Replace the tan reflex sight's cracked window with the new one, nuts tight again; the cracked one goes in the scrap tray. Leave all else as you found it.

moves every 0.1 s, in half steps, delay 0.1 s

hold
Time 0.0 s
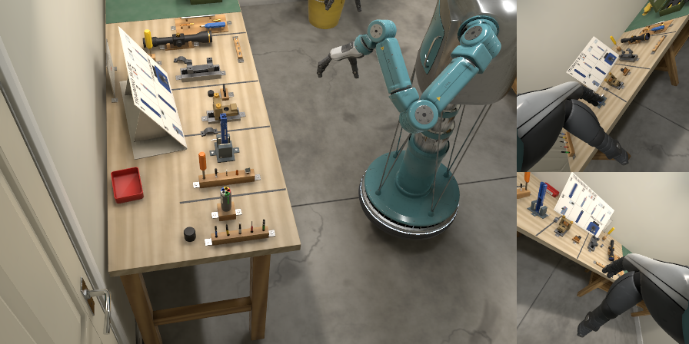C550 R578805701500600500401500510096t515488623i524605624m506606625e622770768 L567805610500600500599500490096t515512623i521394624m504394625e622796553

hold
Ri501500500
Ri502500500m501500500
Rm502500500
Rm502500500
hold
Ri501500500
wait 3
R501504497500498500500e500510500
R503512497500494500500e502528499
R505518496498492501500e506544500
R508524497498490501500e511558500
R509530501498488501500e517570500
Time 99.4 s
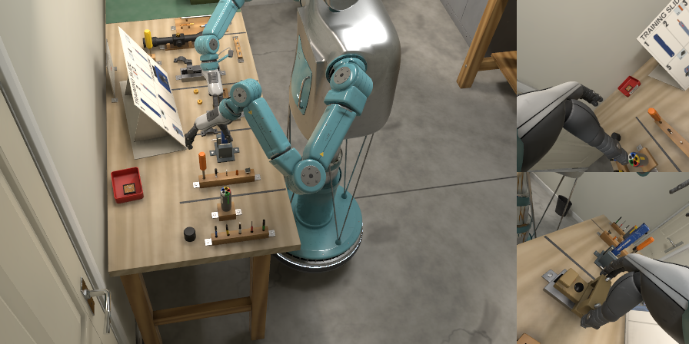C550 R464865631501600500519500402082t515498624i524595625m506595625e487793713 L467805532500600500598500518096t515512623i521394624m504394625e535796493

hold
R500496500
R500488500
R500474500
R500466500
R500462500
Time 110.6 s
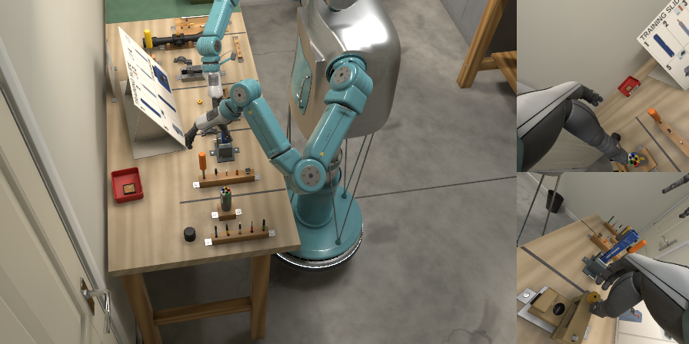C550 R466859621500600500514500401036t513518625i524569626m506568625e482786708 L467805532500600500598500518096t515512623i521394624m504394625e535796493

R515500488500488500500t503504500
R516500484500488500500t502506499
R510500480500490500500t501509499
R505498477500490500500t500511499
R495498479500488500500t498513498
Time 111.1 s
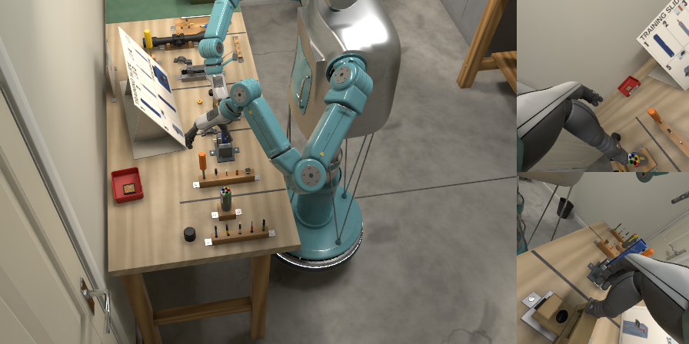C550 R470859618500600501523501403036t520517625i524569626m506568625e480787704 L467805533500600500598500518096t515512623i521394624m504394625e535796493

R488498483498488501500t495512498e488498477
R480500492498488501500t493508498
R479502501500488500500t493503499
R484500510500490500500t495499500
R491500516500490500500t497497501
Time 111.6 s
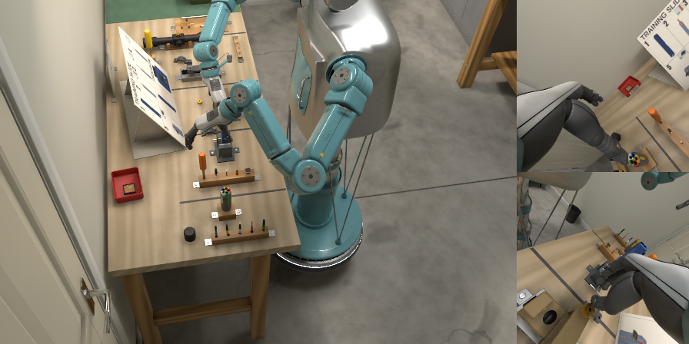C550 R467859615500600500533500406021t515532623i524569626m506568625e478787700 L467805532500600500598500518096t515512623i521394624m504394625e535796493

R495500521500490500500t499495501
R500502523500488500500t500492502
R506504523500488500500t502489503
R512504521502490499500t504487503
R518504515502490499500t508489502
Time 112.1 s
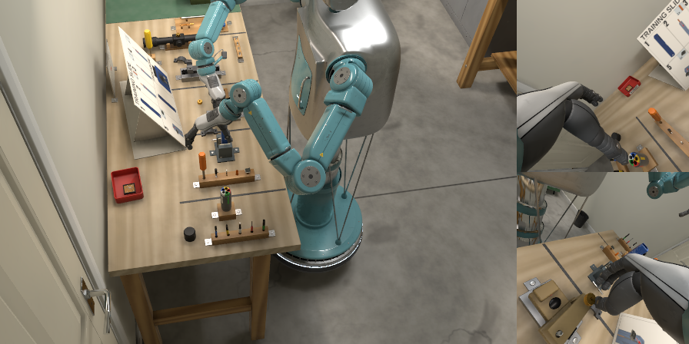C550 R466859620499600499543500410024t507529623i524569626m506568625e479788702 L467805532500600500598500518096t515512623i521394624m504394625e535796493

R524504507502490499500t511493501
R527502497499490498500t511499501
R524500490499490498500t508504500
R517500483500488500500t504507500
R510500480500488500500t500508499
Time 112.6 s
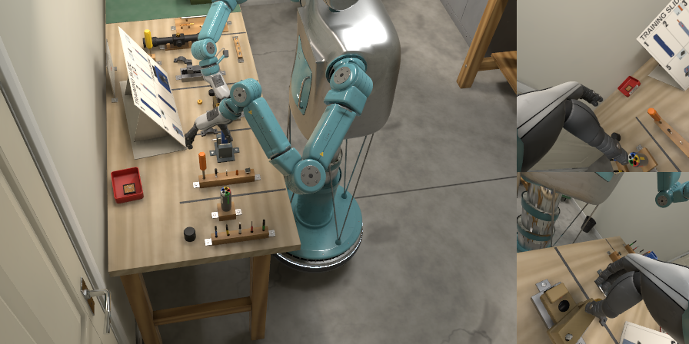C550 R471859620500600500551500414036t520518625i524569626m506568625e479789701 L467805532500600500598500518096t515512623i521394624m504394625e535796493

R502500480500490500500t498508499
R494500483500490500500t496506499
R487500488500488500500t493505499
R482500496500488500500t492502500
R480500505500490500500t492499500
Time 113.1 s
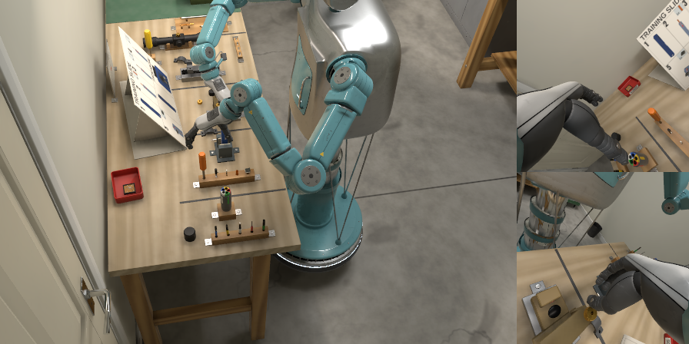C550 R471859616500600500560500420023t520530624i524569626m506568625e478790696 L467805532500600500598500518096t515512623i521394624m504394625e535796493

R481502513500490500500t494496501
R486502520501488502500t496493501
R490504525501488502500t498491501
R494504525500490500500t500488502
R502504525502490499500t503487502
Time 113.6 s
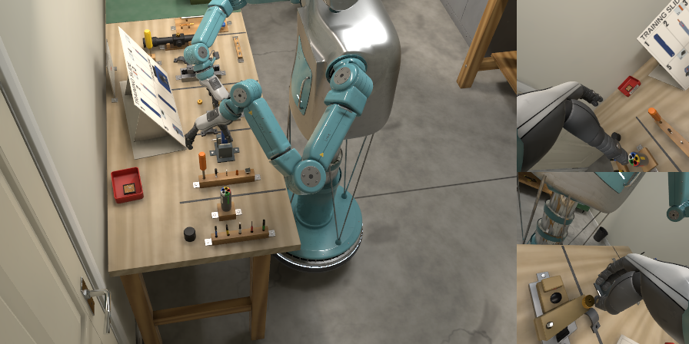C550 R467859619499600500568500426021t509532623i524569626m506568625e477790696 L467805532500600500598500518096t515512623i521394624m504394625e535796493

R512502521502490499500t506489502e501492508
R520502514502490499500t509494501
R523500505500490500500t509500501
R522502497500488500500t507504500
R519500489500488500500t504508500
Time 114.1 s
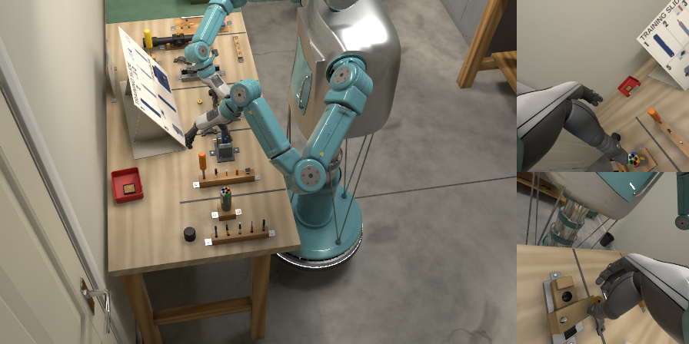C550 R470859622499600500574501433038t516515625i524569626m506568625e478789697 L467805532500600500598500518096t515512623i521394624m504394625e535796493

R516500484500490500500t501510499
R510500481499490498500t498512499
R502500480499488498500t495512499
R491498482500488500500t493508499
R485498486498488501500t491505499
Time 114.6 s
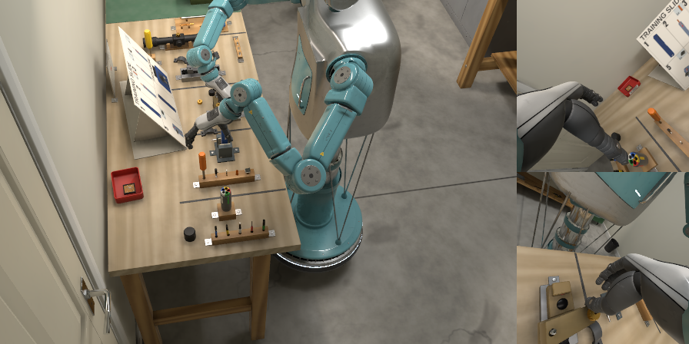C550 R473859620500600500580500440028t523525625i524569626m506568625e477790693 L467805532500600500598500518096t515512623i521394624m504394625e535796493

R480500498498490501500t493500499
R481502507500488500500t495498500
R484502514501488502500t497495501
R483502519501490502500t498492502
R489502523502490499500t501489502
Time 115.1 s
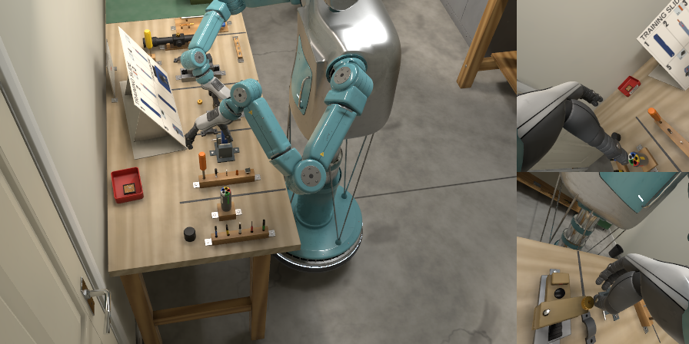C550 R469859619500600499586500450019t511535622i524569626m506568625e476790689 L467805532500600500598500518096t515512623i521394624m504394625e535796493

R496502525502490499500t504488502
R505502521500490500500t506489502
R513502519500490500500t509493502
R521502512502488499500t510499501
R525502506502490499500t509504500
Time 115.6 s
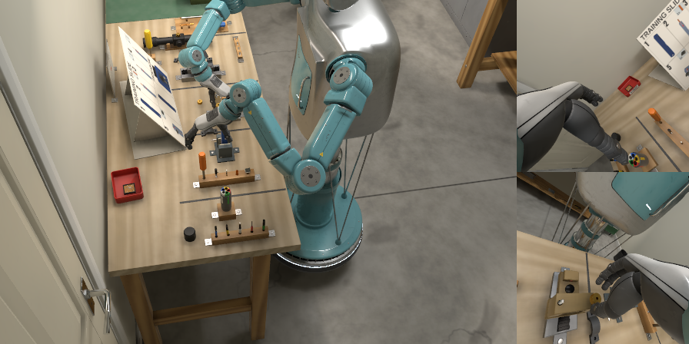C550 R469859624500600500591500458037t513516625i524569626m506568625e476790690 L467805532500600500598500518096t515512623i521394624m504394625e535796493

R524500496500490500500t505507499e497494497
R520500491500490500500t501510499
R514500485500488500500t498510499
R509500482500488500500t495509499
R504500486t493506499
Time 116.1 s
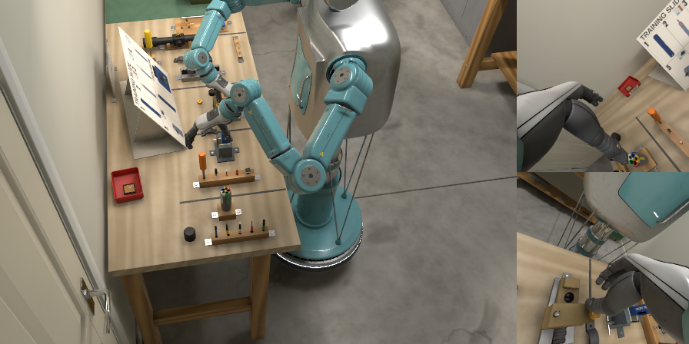C550 R474859623500600500594500467029t523524625i524569626m506568625e475789688 L467805533500600500598500518096t515512623i521394624m504394625e535796493

Rt491504499
Rt492500500
Rt494498500
Rt496497500
R497500497500498500500t498496501
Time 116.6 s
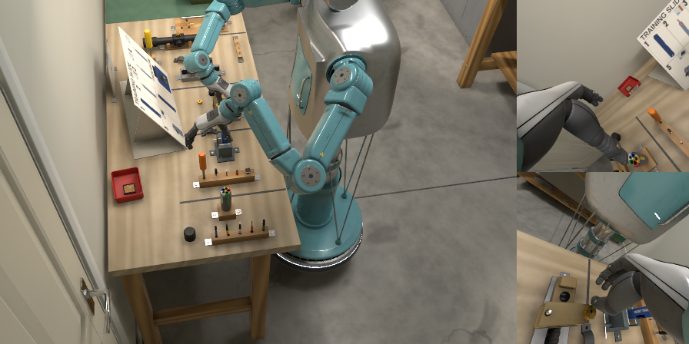C550 R474859621499600500595501469023t514530623i524569626m506568625e475789687 L467805532500600500598500518096t515512623i521394624m504394625e535796493

R491500493499494498500t499495501
R487500492499492498500t500494501
R482502496500492500500t500493501
R478502503500492500500t500492501
R477502512500492500500t501491502
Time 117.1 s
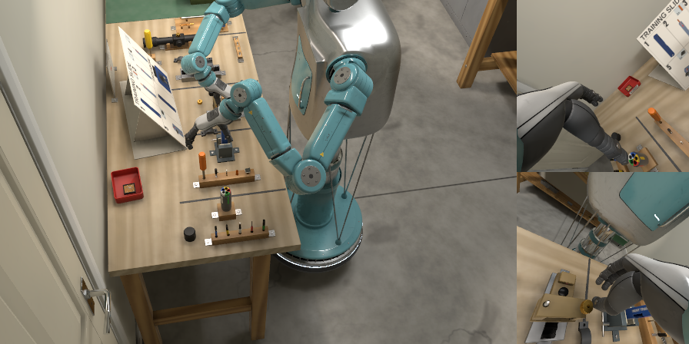C550 R473859620500600500596500474023t513531623i524569626m506568625e475789683 L467805532500600500598500518096t515512623i521394624m504394625e535796493

R481502519500492500500t503490502
R488502521501494502500
R497502520502494499500t507495501
R507500519502492499500t507499500
R514500514500492500500t506503500
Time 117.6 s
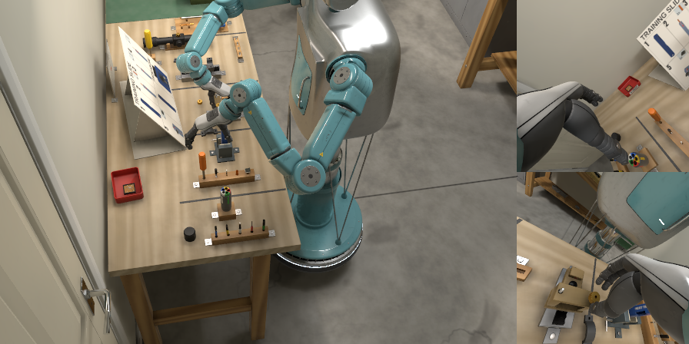C550 R469859624500600500598500481035t514518625i524569626m506568625e474789684 L467805532500600500598500518096t515512623i521394624m504394625e535796493

R519500510500492500500t504505499
R521500505500492500500t502508499
R523500498500492500500t500509499
R520500491500492500500t497510499
R514500485500492500500t495508499
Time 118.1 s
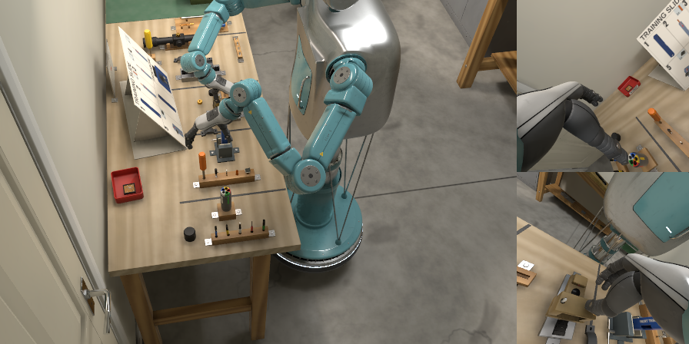C550 R473859626499600500599501488032t521521625i524569626m506568625e475789685 L467805532500600500598500518096t515512623i521394624m504394625e535796493

R506500481500492500500t494507499
R497500480500490500500t492504499
R490500482500490500500t492500500
R481500490500492500500t494497500e496494476
R478502499500492500500t497495501e495492480
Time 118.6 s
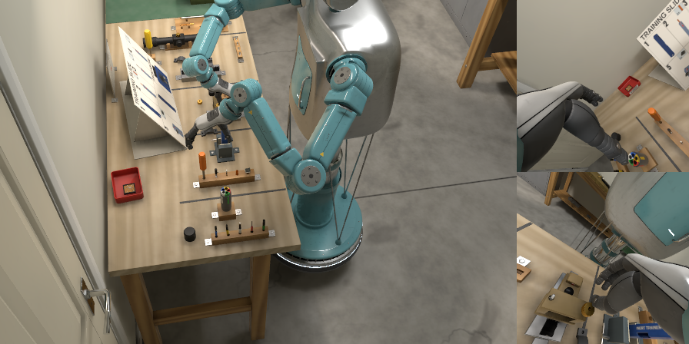C550 R474859622500600500600500496021t514532623i524569626m506568625e474789679 L467805532500600500598500518096t515512623i521394624m504394625e535796493

R479502505500492500500t499493501
R479502512500492500500t502491502
R483502517500492500500t503489502
R488502521500492500500t506489502
R498502524500494500500t509493502
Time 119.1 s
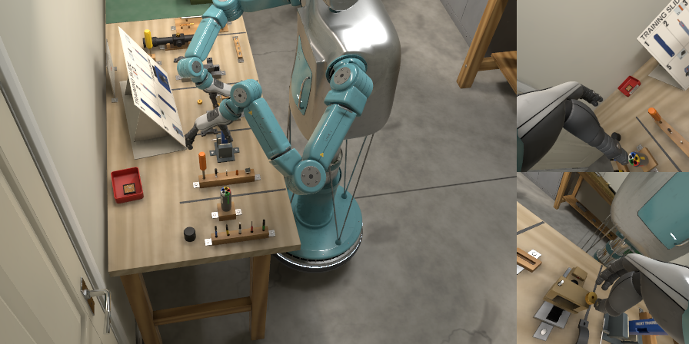C550 R469859623500600499600500504028t507525624i524569626m506568625e473788678 L467805532500600500598500518096t515512623i521394624m504394625e535796493

R508502523502494499500t510498501
R517500517502492499500t509503500
R522500509500492500500t505506499
R524500502500492500500t502508499
R522500497500492500500t499509499
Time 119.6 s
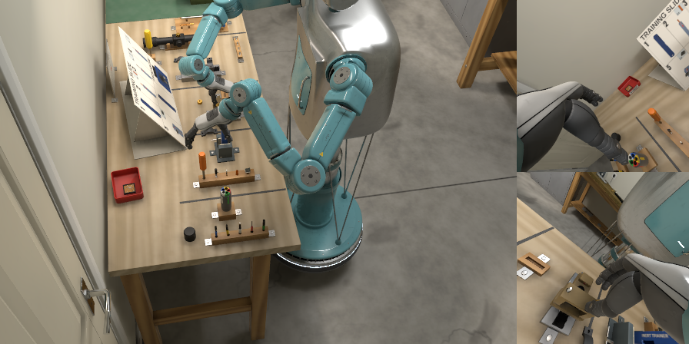C550 R472860627500600500599500510035t521518625i524569626m506568625e474788681 L467805532500600500598500518096t515512623i521394624m504394625e535796493

R518500490500492500500t496508499
R511500483500492500500t494507499
R503500480499492498500t492505499
R493500481499490498500t491501500
R484500484500490500500t492497501
